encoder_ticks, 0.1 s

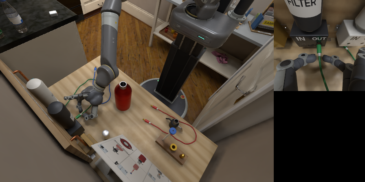R joints 61 92 52 97 29 -40 14, 729 -183 53, 70 -8 -71, -11 -99 0, 17, tips 0 -21 158, 30 123 159, 0 19 160, -30 124 157. Torso joints 949. Camera 816 195 792, -46 -29 -84, -63 77 8
2747,3098,2634,3150,2381,1592,2211,17,0,-21,158,30,123,159,0,19,160,-30,124,157,949

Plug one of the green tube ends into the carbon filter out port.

2748,3101,2632,3143,2375,1599,2209,16,0,-21,157,30,126,156,0,19,160,-30,124,157,949
